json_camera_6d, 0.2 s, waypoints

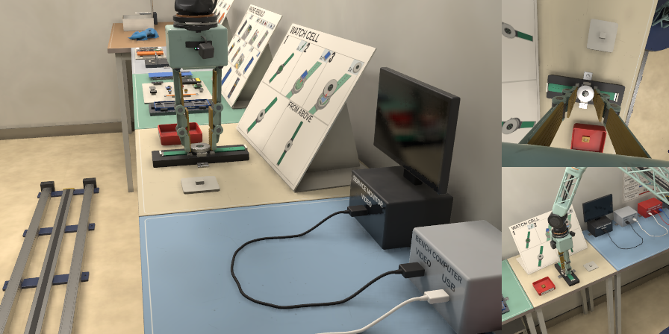R -112 -63 1170, 0 93 36, -97 8 -21, 43. Base. Camera 414, 0 -93 -36
{"arm": {"position": [-0.112, -0.063, 1.170], "rotation": [0.225, 0.354, -0.908, -0.974, 0.082, -0.209], "gripper": 0.043}, "base": [0.000, 0.000, 0.000]}

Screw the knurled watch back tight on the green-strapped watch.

{"arm": {"position": [-0.112, -0.063, 1.170], "rotation": [-0.243, 0.353, -0.903, -0.970, -0.088, 0.226], "gripper": 0.038}, "base": [0.000, 0.001, 0.000]}
